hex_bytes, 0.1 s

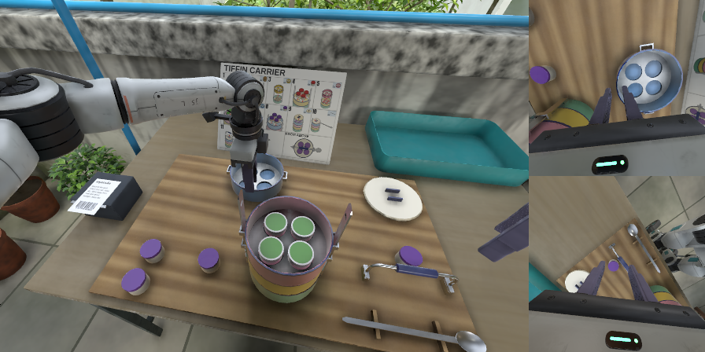R 373 324 170, 0 100 0, -82 0 -58, 55. L -37 451 406, 1 100 0, 17 0 99, 26. Base. Camera 548, 0 72 69, 100 0 0

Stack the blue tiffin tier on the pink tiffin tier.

800800800800800800917801800851800800800CBF800800800
